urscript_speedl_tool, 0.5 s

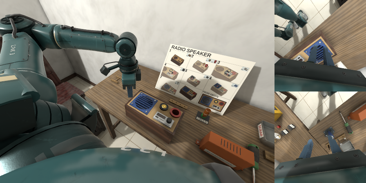R 531 256 -102, 0 100 1, -52 -1 85, 49. L -31 336 329, 0 100 0, -6 0 100, 19. Base. Head 37 45. Camera 1319, 0 71 71, 100 0 0

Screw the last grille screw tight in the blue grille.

speedl(in_tool([0.000, 0.000, 0.000, 0.00, 0.00, 0.00]), a=5) # right
rq_move(142) # right
speedl(in_tool([0.000, 0.000, -0.134, 0.00, -0.01, 0.00]), a=5) # left
rq_move(116) # left
set_base([0.000, 0.000, 0.000])
set_head([0.00, 0.00])
